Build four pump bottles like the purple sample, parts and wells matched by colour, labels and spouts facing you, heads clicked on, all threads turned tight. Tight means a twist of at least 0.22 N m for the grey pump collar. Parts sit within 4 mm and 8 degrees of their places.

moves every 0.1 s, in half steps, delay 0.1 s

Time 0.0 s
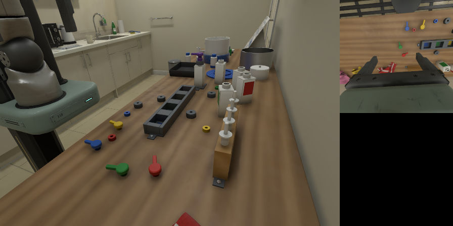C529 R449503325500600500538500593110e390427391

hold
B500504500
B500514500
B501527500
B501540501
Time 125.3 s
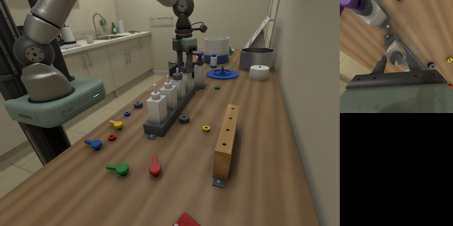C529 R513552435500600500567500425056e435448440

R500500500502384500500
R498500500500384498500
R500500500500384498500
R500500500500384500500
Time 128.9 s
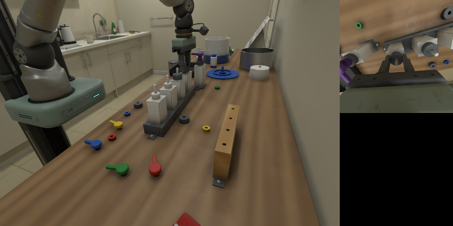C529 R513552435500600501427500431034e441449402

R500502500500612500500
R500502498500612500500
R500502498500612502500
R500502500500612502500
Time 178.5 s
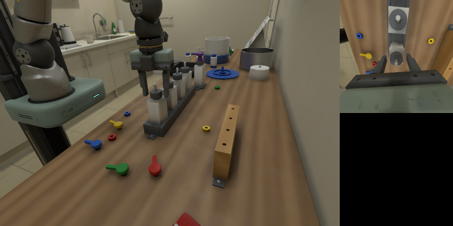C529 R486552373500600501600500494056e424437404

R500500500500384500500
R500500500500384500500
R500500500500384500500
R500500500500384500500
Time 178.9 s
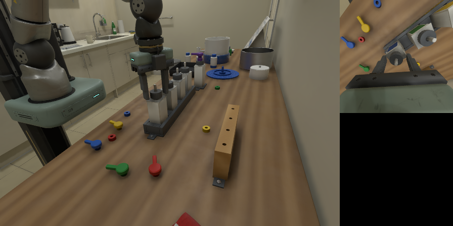C529 R486552373500600500575500566056e422436400

R500500500500386500500
R500500500500384500500
R500500500500384500500
R500500500500384500500
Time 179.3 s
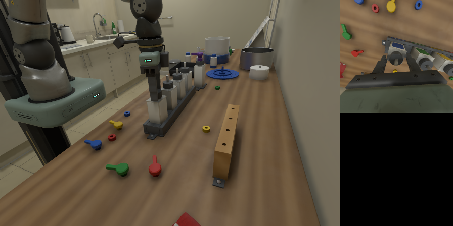C529 R486552373500600500486500599056e420436394

R500500500500384500500
R500500500500384500500
R500500500500386500500
R500500500500384500500
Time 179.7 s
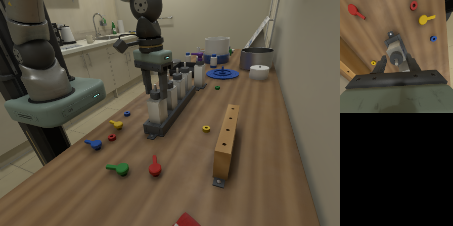C529 R487552373500600500421500561056e418436391

R500502500500384500500
R500502500500384500500
R500500500500386500500
R500498500500386500500
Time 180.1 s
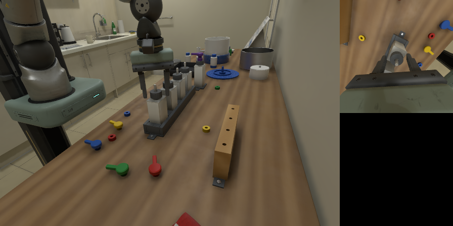C529 R486552373500600500406500467056e416437384

R500500500500384500500
R500500500500384500500
R500500500500384500473
R500500500500414500500e488512459
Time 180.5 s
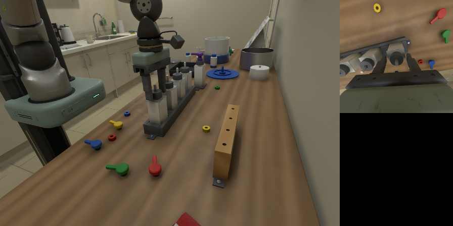C529 R487552373500600500456500410055e415439379

R500502500502462500500
hold
R500500500
R500500500500530500493
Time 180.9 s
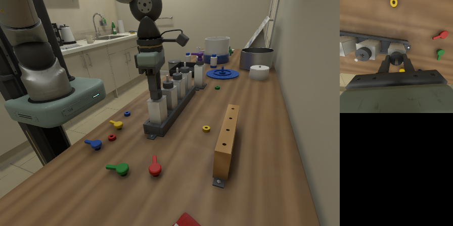C529 R487552373500600501482501402035e413440373

R500502500500576500504
R500502502500606500500
R500502500500612500500
R500502500500612500500
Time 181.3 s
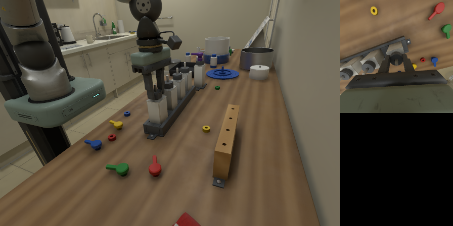C529 R486552373501600500430501428035e414439377

R500502500500614502500
R500502500500614502500
R500502500500612500500
R500502500500612500500
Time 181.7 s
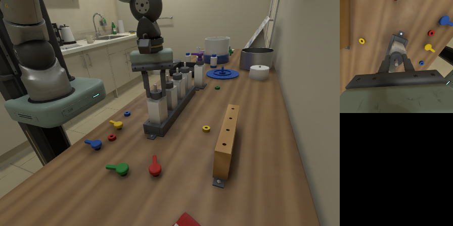C529 R486552372500600500401500517035e417437385

R500502500500614500500
R500502500500612500500
R500502500500612500500
R500502500500614500500
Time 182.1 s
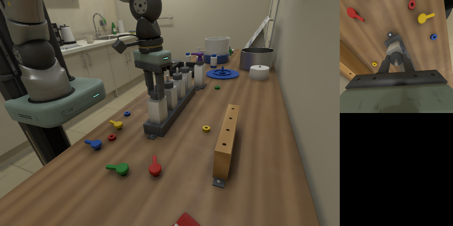C529 R486552372500600500440500580035e418436390

R500502500500612500500
R500502500502612500500
R502502500502612500500
R502502500500614500500
